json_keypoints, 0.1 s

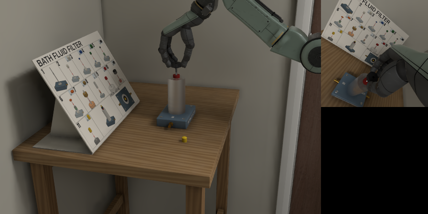R 658 36 199, 0 0 -100, 100 6 0, 25, tips 19 34 148, 28 80 150, 5 77 149, -16 74 145. Base. Camera 223 1148 522, 38 -85 -37, -92 -40 -2
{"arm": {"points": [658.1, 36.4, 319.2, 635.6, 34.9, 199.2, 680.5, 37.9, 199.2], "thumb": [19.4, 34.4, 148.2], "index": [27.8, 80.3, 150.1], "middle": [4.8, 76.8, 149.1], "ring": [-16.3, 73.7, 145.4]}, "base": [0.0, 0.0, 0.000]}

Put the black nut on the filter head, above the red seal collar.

{"arm": {"points": [657.4, 36.7, 317.7, 642.2, 35.8, 197.7, 672.7, 37.8, 197.7], "thumb": [21.3, 47.4, 145.0], "index": [27.2, 69.9, 147.6], "middle": [5.0, 73.6, 148.1]}, "base": [-0.1, 0.0, 0.000]}
